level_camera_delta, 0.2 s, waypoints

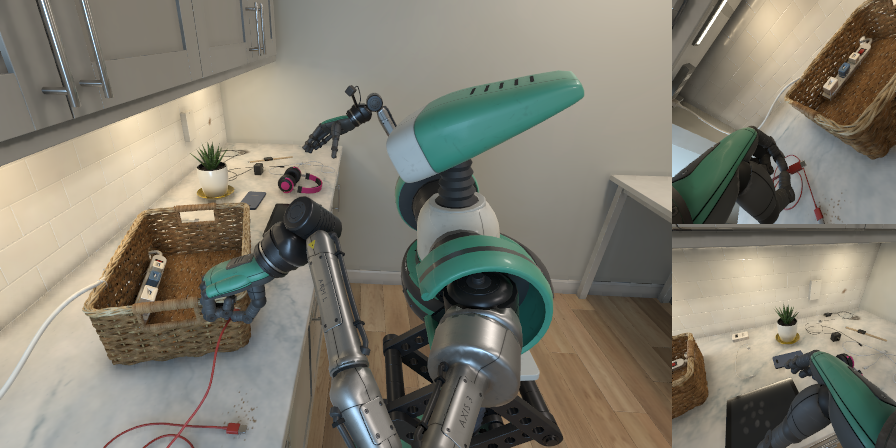R -48 346 1145, -40 79 -47, -77 -1 64, 96, tips 15 -12 123, 21 106 124, 4 106 125, -13 107 122, -28 104 102. L -164 408 441, -17 98 -11, 98 17 -6, 0, tips 18 -37 106, 20 -51 108, 6 -44 68, -10 -41 60, -22 -40 55. Base. Camera 1494, 0 47 88, 100 -1 0

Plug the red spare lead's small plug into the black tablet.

R501500501500500500500 L504498527499489501500t501497498i501504497m500500500r500500501l501500499 B500500500
